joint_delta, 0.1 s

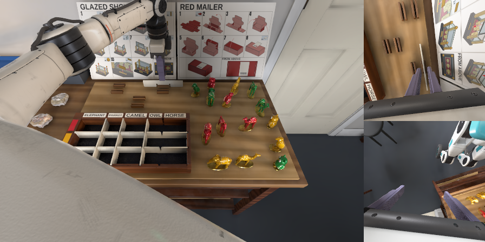R joints 99 83 -75 121 -76 110 -139, 332 -378 245, 0 0 -100, 0 100 0, 128. L joints 77 33 -70 41 73 -91 -56, 616 376 68, 0 0 -100, 89 46 0, 20. Torso joints 338. Base. Head 27 53. Camera 136 34 519, 54 28 -79, 46 -89 0

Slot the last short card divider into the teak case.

L495499501499499505500500 B500500500
